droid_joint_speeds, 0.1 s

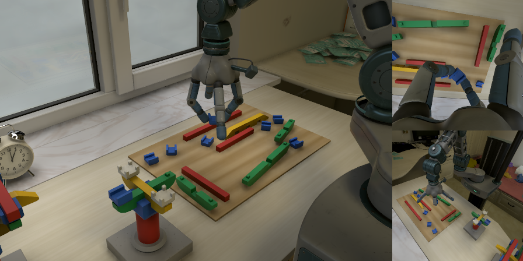R joints 46 -61 21 110 -4 50 -35, 519 -12 142, -3 3 -100, 61 79 0, 25, tips 0 -23 157, 120 0 142, 0 22 157, -116 0 145. Torso joints 590. Base. Camera -33 565 568, 63 -59 -51, -68 -73 1

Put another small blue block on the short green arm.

[-0.25, -0.16, -0.35, 0.23, -0.07, 0.06, 1.15, 0.94, 0.000, 0.000, 0.000, 0.000, 0.000, 0.000, 0.000, 0.000, 0.000, 0.000, 0.000, 0.000, 0.000, 0.000, 0.000, 0.00]
